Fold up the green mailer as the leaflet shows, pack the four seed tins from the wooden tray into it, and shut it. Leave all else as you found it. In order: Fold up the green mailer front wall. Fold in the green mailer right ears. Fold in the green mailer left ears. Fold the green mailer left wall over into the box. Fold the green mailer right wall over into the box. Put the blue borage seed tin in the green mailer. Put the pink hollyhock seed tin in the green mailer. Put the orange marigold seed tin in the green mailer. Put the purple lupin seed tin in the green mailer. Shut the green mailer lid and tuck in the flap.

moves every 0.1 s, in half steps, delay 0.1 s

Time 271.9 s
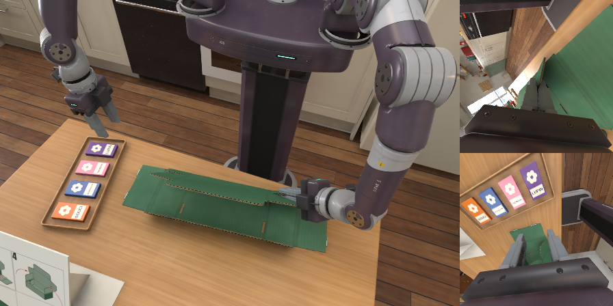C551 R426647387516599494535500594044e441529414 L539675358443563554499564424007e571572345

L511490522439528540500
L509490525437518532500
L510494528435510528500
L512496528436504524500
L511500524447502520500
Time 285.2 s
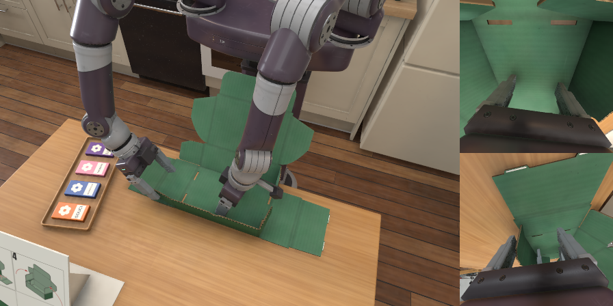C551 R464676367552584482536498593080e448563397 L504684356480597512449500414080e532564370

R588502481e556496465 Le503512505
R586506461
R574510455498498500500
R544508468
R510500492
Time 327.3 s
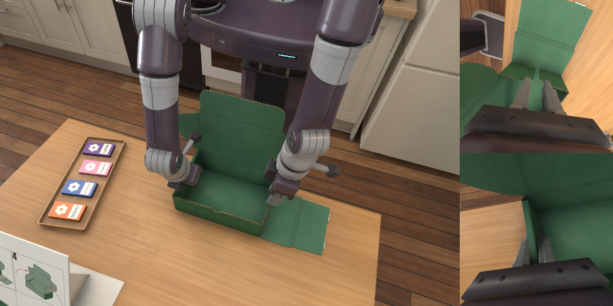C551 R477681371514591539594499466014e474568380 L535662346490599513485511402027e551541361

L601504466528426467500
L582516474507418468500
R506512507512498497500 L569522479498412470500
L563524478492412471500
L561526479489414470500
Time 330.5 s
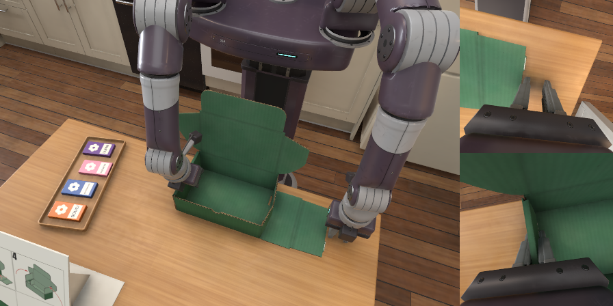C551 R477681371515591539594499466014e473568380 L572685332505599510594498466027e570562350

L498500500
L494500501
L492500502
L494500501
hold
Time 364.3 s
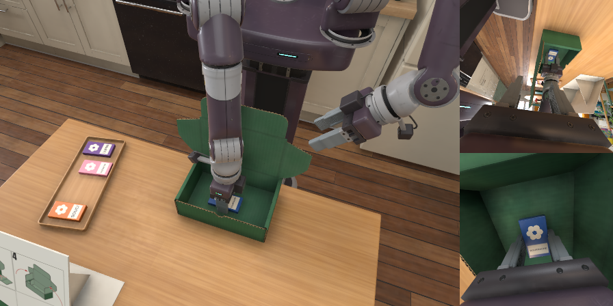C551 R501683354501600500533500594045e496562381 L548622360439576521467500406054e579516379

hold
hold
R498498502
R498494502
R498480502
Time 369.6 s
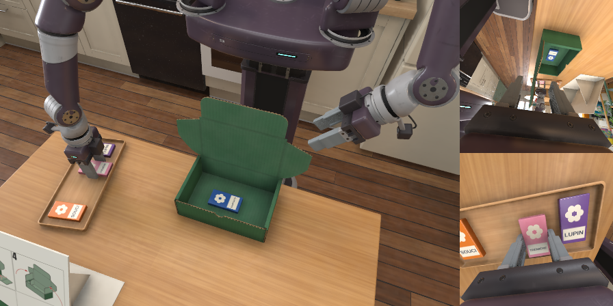C551 R408682381500600500514500599045e431563403 L548622360439576521467500406054e579516379

R555434482500506500500
R590432472502510500500
R615446465502512500500
R626458460502512498500
R628462458502512498500
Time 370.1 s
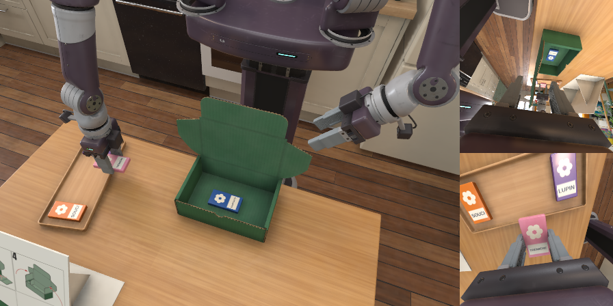C551 R432665372499600500523500597045e448545396 L548622360439576521467500406054e579516379

R626466460500512498500
R629468462500512498500
R632474465500510498500
R634486469
R635496473500502498500
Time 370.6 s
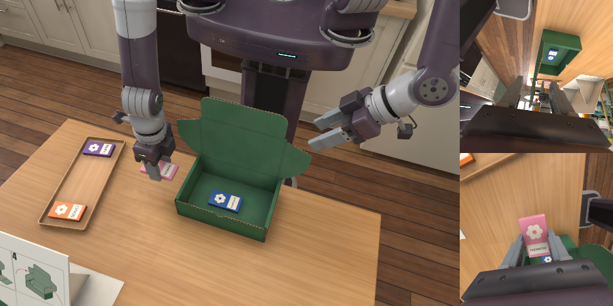C551 R464659362499600500531500595045e468538391 L548622360439576521467500406054e579516379

R636498475500502498500
R632508476
R624528475499502496500
R594550480
R545568490
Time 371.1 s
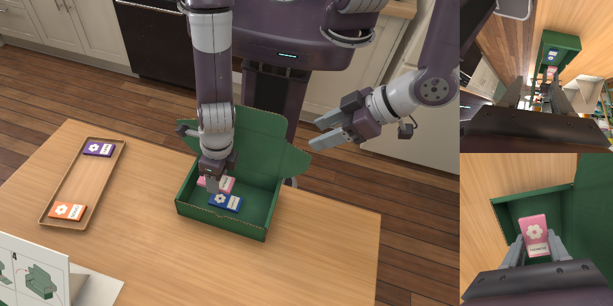C551 R498663355499600500533500594045e492542387 L549622360439576521467500406054e579516379

R510572500500500498500
R499564504
R499546504
R499530504
R500516502
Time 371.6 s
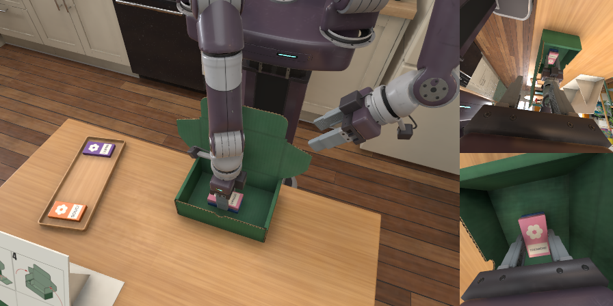C551 R501679354500600501533499594045e497558383 L548622360439576521467500406054e579516379

hold
R498500502
hold
hold
R499500504500500500513
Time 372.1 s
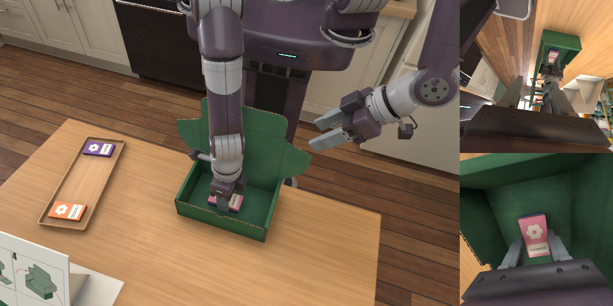C551 R502680354500600500533500594045e497560382 L548622360439576521467500406054e579516379

hold
hold
hold
hold
R498494502
R498476500
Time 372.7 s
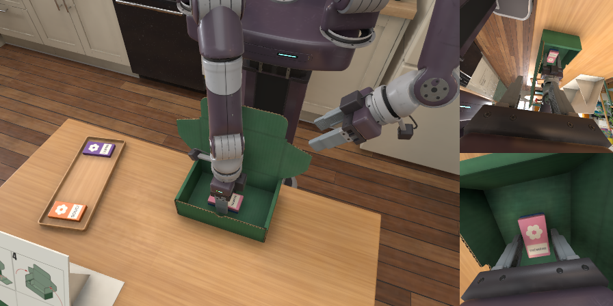C551 R502680354500600500533499594058e497560382 L548622360439576521467500406054e579516379

R498448500
R498430500
R498428502
R473436508
R427444514500498502500
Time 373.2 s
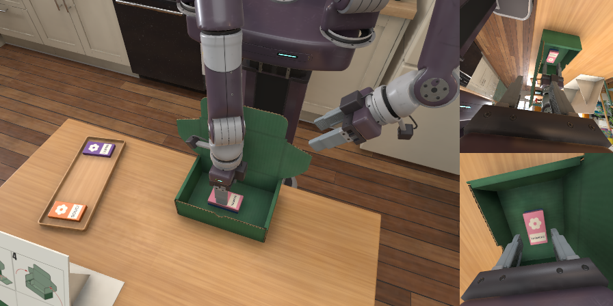C551 R501665354500600500533500594058e494545386 L549622360439576521467500406054e579516379

R390460522
R373482529500498502500
R370496532503496503500
R368498533
R369500520501496506500
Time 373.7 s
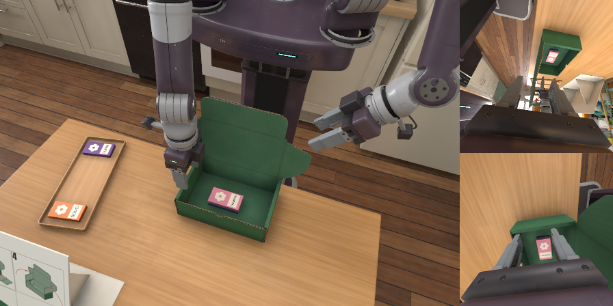C551 R474659360499600500531500595058e477539389 L548622360439576521467500406054e579516379

R369504498502494508500
R369508479502492508500
R369510469502490508500
R369510463500490510500
R369508461500490510500
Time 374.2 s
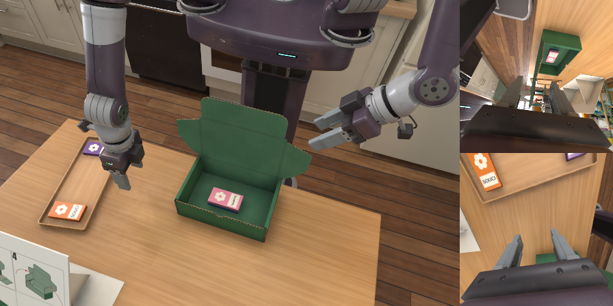C551 R435661357494600502524499597058e453547391 L548622360439576521467500406054e579516379

R371508462500490510500
R371510462500490508500
R388524467500492508500
R422548478499494506500
R457552489
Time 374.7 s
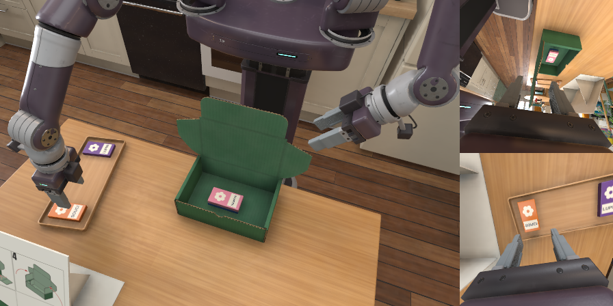C551 R405664348489599503516499599058e441563391 L548622360439576521467500406054e579516379

R483532496
R496512499499500504500
hold
hold
hold
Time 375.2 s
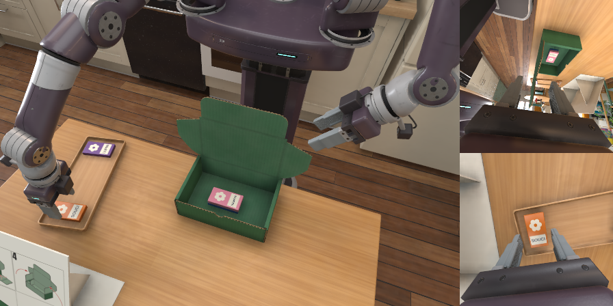C551 R399672346487599503515499599058e439575391 L548622360439576521467500406054e579516379

hold
R500522502500500500496e502502500 Le500498490
R499544504
R501546504
R498530500
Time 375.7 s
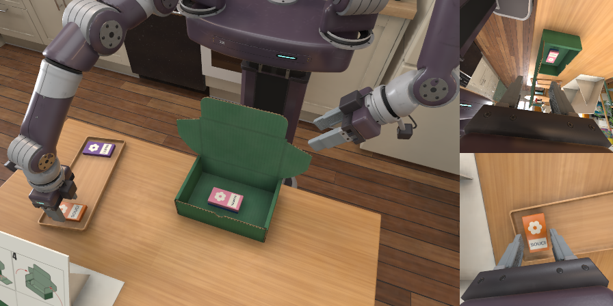C551 R399679346487599503515499599054e439581390 L548622360439576521467500406054e579516378

R501520504498500500500
R503512503
R502504502
hold
R500500502
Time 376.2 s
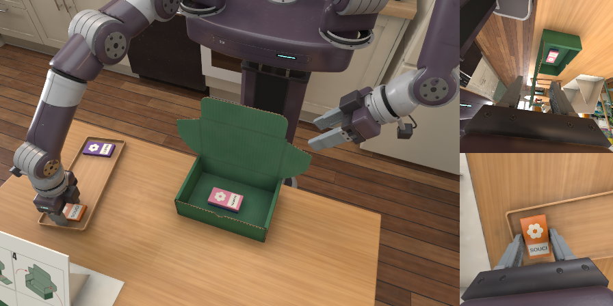C551 R399683346486599502515500599054e439585391 L548622360439576521467500406054e579516378

hold
R500498502500500500460
R500498502500500500460
R501500504500500500460
R503498503500500500490
R503496503500500500490
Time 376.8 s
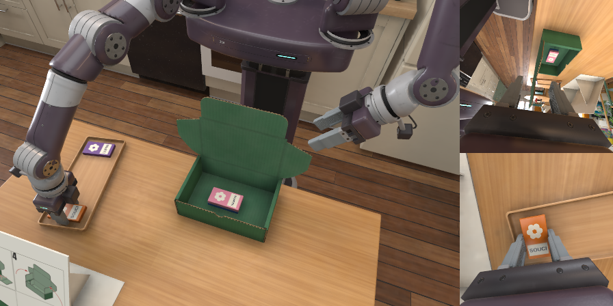C551 R399683346487599502515500599045e439585391 L548622360439576521467500406054e579516378

R500482502500500500490
R505464503500502500500
R535444511500504500500
R571434524500506500500
R599442534502508500500
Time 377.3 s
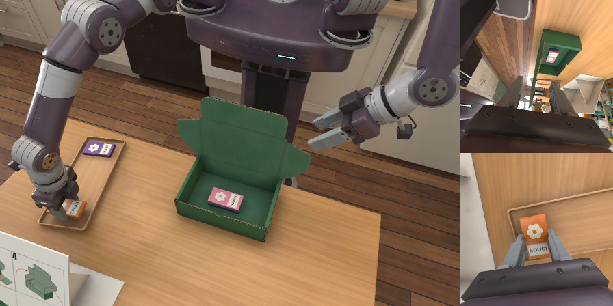C551 R404674347486599502516501599045e441566389 L548622360439576521467500406054e579516378

R619458540502510500500
R623466541502510498500
R623468541502510498500
R621470541503510497500
R623472541503510497500
